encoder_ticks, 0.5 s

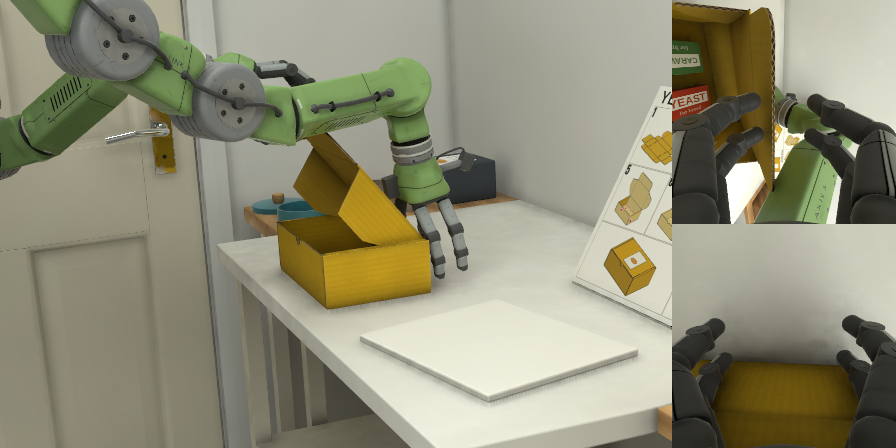R joints -20 37 8 47 151 98 -100, 644 6 36, 17 7 -98, 1 -100 -7, 105, tips 19 -61 147, 18 61 147, -18 61 147, -18 -61 147. L joints -39 -34 33 124 119 83 10, 475 64 256, 90 0 -44, 44 0 90, 40, tips 18 28 146, 18 -28 146, -18 -27 146, -18 29 146. Torso joints 801. Base. Camera 10 -1473 467, 30 92 -23, 94 -33 -7
1824,2464,2142,2587,3765,3157,905,105,19,-61,147,18,61,147,-18,61,147,-18,-61,147,1608,1662,2424,3462,3404,2990,2164,40,18,28,146,18,-28,146,-18,-27,146,-18,29,146,801,0,0,2048

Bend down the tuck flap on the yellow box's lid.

1824,2464,2142,2587,3765,3159,904,106,19,-61,147,18,61,147,-18,60,146,-18,-60,147,1628,1682,2402,3434,3430,2944,2185,22,18,18,145,18,-14,143,-18,-13,143,-18,13,144,801,0,0,2048
